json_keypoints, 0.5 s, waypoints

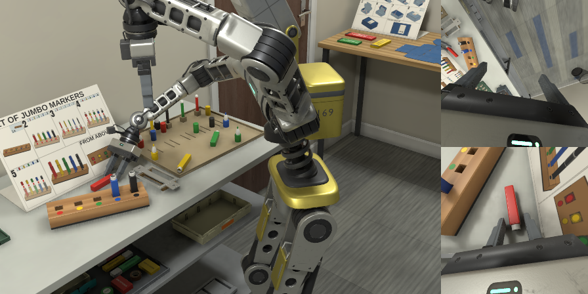R 554 -260 18, 51 52 -68, 71 -71 -1, 39. L 389 259 517, 0 0 -100, 0 100 0, 110. Base. Camera 364 1323 935, -10 -88 -47, -99 14 -4
{"right": {"points": [492.8, -321.8, 100.5, 533.4, -238.7, 18.6, 575.2, -280.5, 18.2]}, "left": {"points": [389.3, 259.1, 636.7, 389.3, 324.0, 516.6, 389.4, 194.0, 516.7]}, "base": [0.0, 0.0, 0.000]}

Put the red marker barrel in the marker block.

{"right": {"points": [487.9, -327.2, 95.0, 545.9, -255.3, 17.7, 560.1, -269.6, 17.7]}, "left": {"points": [389.2, 259.4, 636.5, 389.3, 324.4, 516.5, 389.4, 194.4, 516.5]}, "base": [0.0, -0.1, 0.000]}
